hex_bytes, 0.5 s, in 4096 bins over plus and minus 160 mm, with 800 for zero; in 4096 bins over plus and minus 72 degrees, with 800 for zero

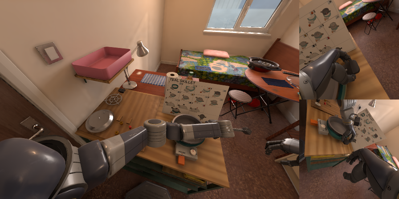R 565 495 143, 0 100 0, -54 0 84, 34, tips 15 22 124, 24 71 125, 6 71 125, -10 40 66, -21 39 60. L 408 596 310, 21 97 -10, -27 -4 -96, 42, tips 15 -16 124, 25 -73 125, 6 -73 125, -10 -43 56, -22 -41 51. Base. Camera 676, 0 69 72, 100 0 0

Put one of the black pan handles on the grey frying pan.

800800800800800800A5F8008008008008008008008008008008008008008008008238017478037FF7F97B17E29BC8698186FB82E80B71483C800800800800800800800800800
